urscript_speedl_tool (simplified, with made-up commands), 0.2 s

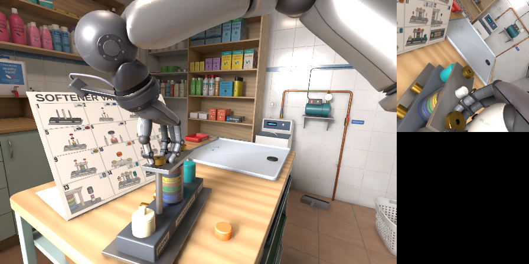R -71 118 343, 0 100 0, 54 0 84, 20, tips 13 22 104, 18 55 105, 3 54 105, -10 50 102. Base. Camera 271, 0 19 98, 100 -3 0

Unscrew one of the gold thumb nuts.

speedl(in_tool([0.001, 0.001, 0.005, 0.00, -0.01, -1.40]), a=5)
rq_move(239)
set_thumb([0.000, 0.000, 0.000])
set_index([0.000, 0.000, 0.000])
set_middle([0.000, 0.000, 0.000])
set_ring([0.000, 0.000, 0.000])
set_base([0.000, 0.000, 0.00])
